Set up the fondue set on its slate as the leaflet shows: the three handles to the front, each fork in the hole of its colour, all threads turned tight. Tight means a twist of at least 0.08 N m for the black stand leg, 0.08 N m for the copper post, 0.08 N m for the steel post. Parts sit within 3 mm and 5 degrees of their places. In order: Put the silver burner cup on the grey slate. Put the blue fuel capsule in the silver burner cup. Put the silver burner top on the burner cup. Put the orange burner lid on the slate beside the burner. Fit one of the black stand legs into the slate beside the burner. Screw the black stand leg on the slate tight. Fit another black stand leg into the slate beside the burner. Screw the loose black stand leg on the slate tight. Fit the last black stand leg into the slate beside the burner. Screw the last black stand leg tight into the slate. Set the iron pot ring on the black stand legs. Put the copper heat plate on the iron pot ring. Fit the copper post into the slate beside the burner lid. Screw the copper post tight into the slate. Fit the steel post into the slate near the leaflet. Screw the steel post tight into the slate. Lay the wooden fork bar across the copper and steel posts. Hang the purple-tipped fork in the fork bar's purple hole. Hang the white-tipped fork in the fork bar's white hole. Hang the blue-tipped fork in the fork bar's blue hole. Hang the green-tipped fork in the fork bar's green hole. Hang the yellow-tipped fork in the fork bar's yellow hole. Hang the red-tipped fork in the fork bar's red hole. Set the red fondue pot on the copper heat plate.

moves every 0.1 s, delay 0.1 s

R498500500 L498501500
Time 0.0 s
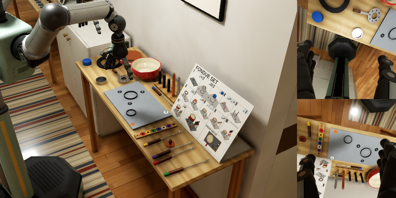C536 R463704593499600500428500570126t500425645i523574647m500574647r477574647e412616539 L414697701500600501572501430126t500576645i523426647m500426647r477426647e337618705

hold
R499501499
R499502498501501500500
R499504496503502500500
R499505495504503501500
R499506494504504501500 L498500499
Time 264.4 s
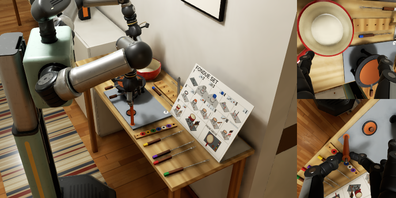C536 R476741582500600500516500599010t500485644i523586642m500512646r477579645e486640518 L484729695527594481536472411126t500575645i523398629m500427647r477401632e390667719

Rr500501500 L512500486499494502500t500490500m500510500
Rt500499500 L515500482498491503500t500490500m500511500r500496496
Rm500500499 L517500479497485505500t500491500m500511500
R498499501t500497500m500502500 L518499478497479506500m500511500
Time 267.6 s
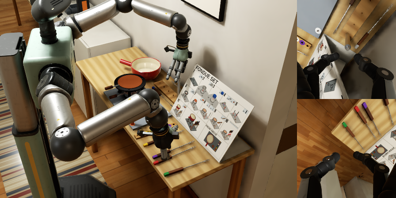C536 R515730487519594527514470594026t500477645i523602629m500521647r477603629e436667435 L538730633499600500551500586029t500524645i523397629m500478646r477401632e465644655

L495513504500500499500
L494525506
L494528506
R499500502500500499500 L496523503
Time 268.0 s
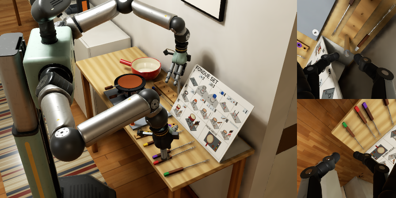C536 R515730487519594527514470594026t500477645i523602629m500521647r477603629e436667435 L537736634500600500551500586029t500524645i523397629m500478646r477401632e465646658

L497514501
hold
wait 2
Lt500497500m500503500r500496497
L498501501t500496500m500504500
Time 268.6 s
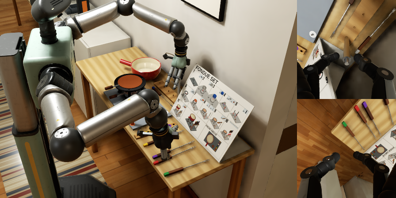C536 R516730487520594527514470594026t500477645i523602629m500521647r477603629e436667435 L537741634500600500551500586029t500524645i523397629m500478646r477401632e466650660

Lt500496500
Lt500496500m500504500
Lt500496500m500504500
Lt500496500m500504500
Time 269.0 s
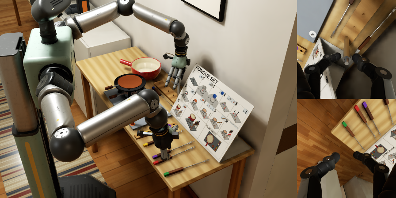C536 R516730487520594527514470594026t500477645i523602629m500521647r477603629e436667435 L537741634500600500551500586021t500520645i523397629m500482646r477398629e466650660

Lt500496500m500504500
Lt500496500m500504500
Lt500498500m500504500
Lt500497499i500501501m500506498r500501501
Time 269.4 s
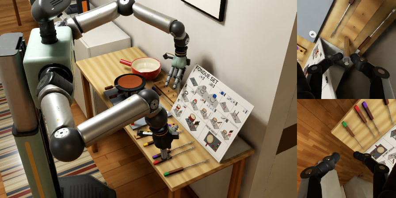C536 R516730487520594527514470594026t500477645i523602629m500521647r477603629e436667435 L537741634500600500551500586014t500517645i523397629m500485647r477397629e466650660

Lt500492497i500504503m500514494r500505504
Lt500487494i500507506m500520490r500506505
L497497502i500507505m500519491r500506505
L497489502t500486494i500506505m500519491r500506505
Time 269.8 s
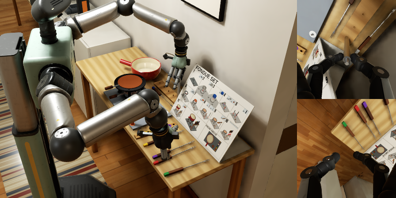C536 R516730487520594527514470594026t500477645i523602629m500521647r477603629e436667435 L537741634500600500551500586011t500516645i523401632m500487646r477401632e466650660

L496482499500498500500t500487495i500506505r500506505
L493480494500496500500i500507504r500507505
L490483489500485500500i500507505r500506504
L486486484500469500500i500504503e502494486
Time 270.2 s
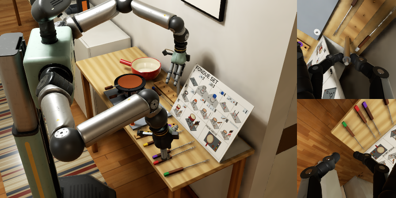C536 R516730487520594527514470594026t500477645i523602629m500521647r477603629e436667435 L536733632500600500546500589010t500515644i523410639m500487646r477409638e465646659

L484492481500457500500r500504503e503495485
L484495481500452500500r500504503e504498485
L484496480499450500500e505499484
L484498481499450500500r500499499e504496483
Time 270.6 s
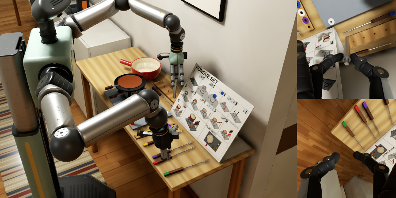C536 R516730487520594527514470594026t500477645i523602629m500521647r477603629e436667435 L530730624500600500484500599010t500515644i523412641m500487646r477413641e463643660

L484499481500450501500e504496480
L484500481500451501500e506499480
L484501479499450500500e506498480
L484502479499451500500e504494478
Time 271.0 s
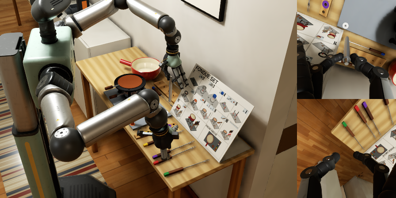C536 R516730487520594527514470594026t500477645i523602629m500521647r477603629e436667435 L524729615500600500421500561010t500515644i523411640m500487646r477416643e463641659

L485505482500458500500e506499479
L489513488500473500500e510509482
L493518494499487500500
L497512499499496500500
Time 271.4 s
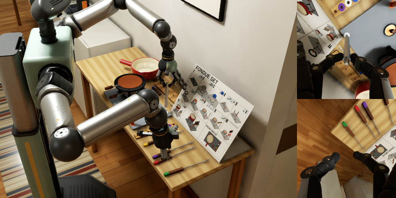C536 R515730487520594527514470594026t500477645i523602629m500521647r477603629e436667435 L519733607500600500401500514010t500515644i523411640m500487646r477416643e463641658

L498504501500499500500
hold
hold
hold
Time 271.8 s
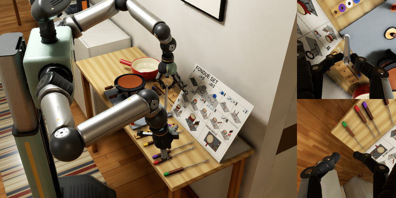C536 R515730487520594527514470594026t500477645i523602629m500521647r477603629e436667435 L519735607500600500401500512010t500515644i523411640m500487646r477416643e464643658

hold
L498500503
L497500504
hold
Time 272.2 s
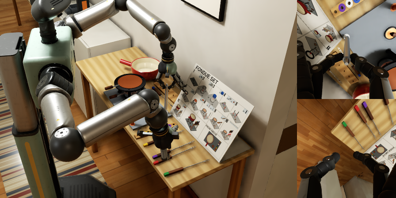C536 R516730487520594527514470594026t500477645i523602629m500521647r477603629e436667435 L519735607500600500401500512010t500515644i523411640m500487646r477416643e464643658

hold
hold
L499501501
L499503501
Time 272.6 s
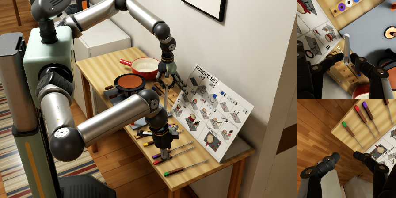C536 R516730487520594527514470594026t500477645i523602629m500521647r477603629e436667435 L519735607500600500401500512010t500515644i523411640m500487646r477416643e464643659

L498506501
L498507501500500499500
L498506501
L498506501
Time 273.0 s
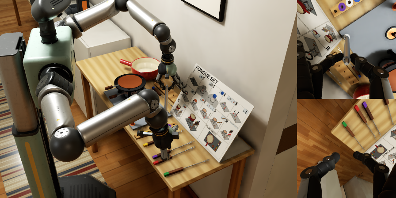C536 R516730487520594527514470594026t500477645i523602629m500521647r477603629e436667435 L519737607501600500401501512010t500515644i523411640m500487646r477416643e464644659

L499506502
L499506502
L498506501500500499500
L498506501
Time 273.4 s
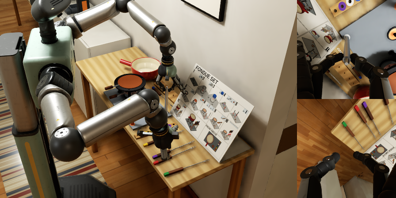C536 R516730487520594527514470594026t500477645i523602629m500521647r477603629e436667435 L519739607501600500401501512010t500515644i523411640m500487646r477416643e465645659

L498504501
R498500501 L498500501
hold
hold
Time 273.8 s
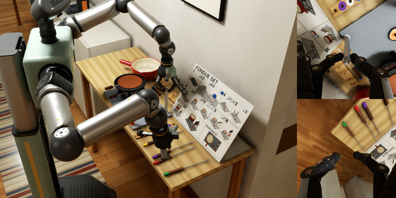C536 R515730487520594527514470594026t500477645i523602629m500521647r477603629e436667435 L519740607502600500401502512010t500515644i523411640m500487646r477416643e465646659

hold
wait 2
L499500501500511500500
L499500501500524500500
L498500500501538500500
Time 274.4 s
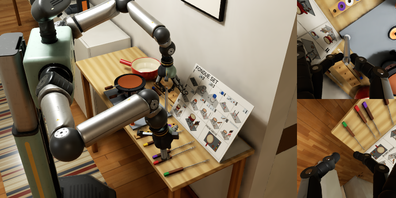C536 R515730487520594527514470594026t500477645i523602629m500521647r477603629e436667435 L519740607501600500402501519010t500515644i523411640m500487646r477416643e465645659

L498500500501548500500m500518492e502489477
L498500500500553500500
L498500500500554500500
L498500500501555499500e500487476
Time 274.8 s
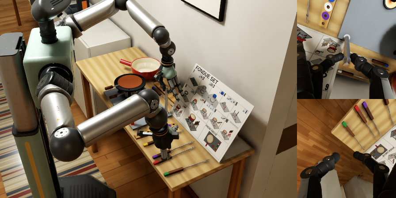C536 R516730487520594527514470594026t500477645i523602629m500521647r477603629e436667435 L519740607501600500434501575010t500515644i523411640m500487646r477416643e464641657

L498500500501555499500
L498500501501554500500e503497481
L498500501500555500500t500488495m500517493e506504486
L498501501500555500500m500516493e505503486
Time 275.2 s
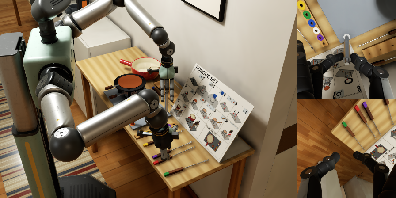C536 R515730487520594527514470594026t500477645i523602629m500521647r477603629e436667435 L519740607501600501511499599010t500516645i523411640m500488646r477416643e462636653

L497501501501555500500e505503485
L497500501501554500500e505503485
L498501501501555500500e505503486
L498501501501554500500e505504486
